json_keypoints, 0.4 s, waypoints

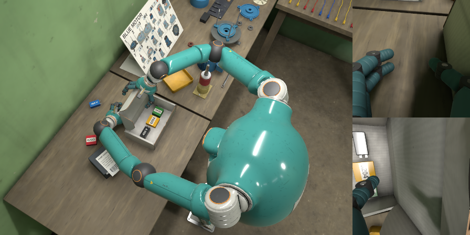R 559 -53 977, 37 23 -90, 92 5 39, 99, tips 0 -59 146, 12 58 147, -12 58 147. L 628 -39 837, 10 -80 -59, -100 -9 -3, 53, tips 0 36 145, 12 -34 147, -12 -34 146. Base. Camera 124 471 2086, 19 -42 -89, -87 -48 5
{"right": {"points": [514.1, -80.5, 1084.6, 504.0, -55.7, 953.3, 613.5, -49.5, 1000.3], "thumb": [0.0, -58.7, 145.7], "index": [11.5, 57.5, 146.5], "middle": [-11.5, 57.8, 146.6]}, "left": {"points": [616.6, 57.2, 907.5, 592.0, -42.5, 835.6, 664.2, -35.8, 838.2], "thumb": [0.0, 35.7, 145.2], "index": [11.5, -33.9, 146.5], "middle": [-11.5, -34.1, 146.4]}, "base": [0.0, 0.0, 0.000]}

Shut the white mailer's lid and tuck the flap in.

{"right": {"points": [511.3, -81.0, 1040.9, 538.9, -53.6, 912.7, 630.5, -48.6, 988.8], "thumb": [0.0, -58.8, 145.7], "index": [11.5, 57.4, 146.4], "middle": [-11.5, 56.8, 146.6]}, "left": {"points": [617.2, 57.1, 906.2, 592.0, -42.6, 834.3, 665.1, -35.8, 836.8], "thumb": [0.0, 35.9, 145.1], "index": [11.5, -34.2, 146.6], "middle": [-11.5, -34.4, 146.5]}}
